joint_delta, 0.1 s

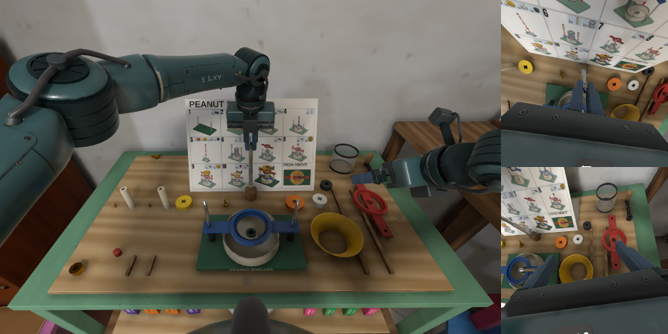R joints 92 81 -92 132 -121 59 49, 461 -285 235, 67 13 -73, 19 -98 0, 110. L joints 102 -1 -109 49 -74 79 47, 601 0 219, 14 0 -99, -2 -100 0, 8. Torso joints 373. Base. Head 0 40. Camera 114 0 550, 77 0 -64, 0 -100 0

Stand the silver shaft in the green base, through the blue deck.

L500500500500500500500497 B500500500 E500500
